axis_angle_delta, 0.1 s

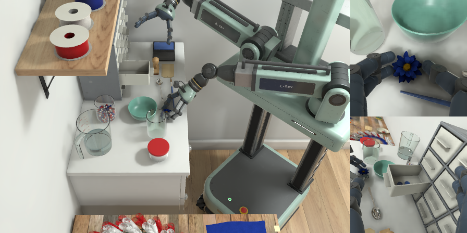R 309 -523 241, 90 29 -32, 40 -84 37, 126, tips 0 -75 146, 12 74 147, -12 74 147. L 439 -314 19, 71 -30 -64, -49 -86 -13, 39, tips 0 28 145, 12 -27 146, -12 -29 146. Camera 1140 398 1083, -49 -46 -74, -70 72 1

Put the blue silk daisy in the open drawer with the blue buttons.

right position: 0.0 0.0 0.0
left position: 0.0 0.0 0.2; rotation: -0.53 0.82 0.21 0.1; gripper: 3.6; thumb: 0.0 -0.2 -0.1; index: 0.0 0.0 0.0; middle: 0.0 0.3 -0.1
